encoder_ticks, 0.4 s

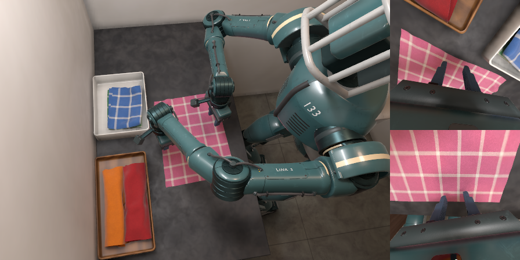R joints 55 40 -75 131 64 -100 70, 301 -115 57, 1 1 -100, 27 -96 -1, 39. L joints 94 -2 -115 65 -74 69 78, 501 -43 61, -1 0 -100, 26 -97 0, 39. Torso joints 324. Camera 511 372 1063, -12 -40 -91, -99 15 6
2673,2499,1191,3540,2771,914,2840,39,3116,2026,736,2787,1204,2833,2936,39,324

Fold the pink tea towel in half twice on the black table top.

2650,2445,1160,3549,2729,892,2995,39,3091,1983,741,2733,1195,2837,2836,39,325
